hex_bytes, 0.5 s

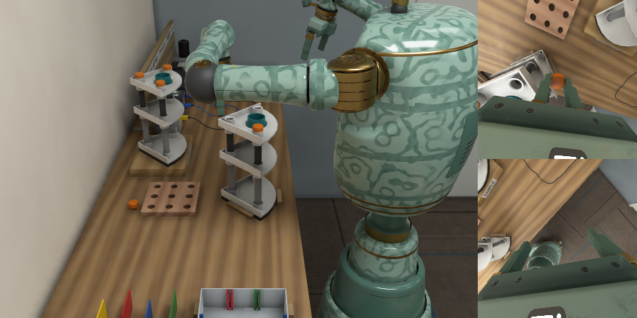R 239 512 1665, -22 96 16, 57 0 82, 110. L -65 585 1365, -1 100 0, -13 0 99, 26. Base. Camera 850, -1 48 88, 100 2 0

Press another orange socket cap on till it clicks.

80080080080080080000037C7995998027E696FDA3800800800
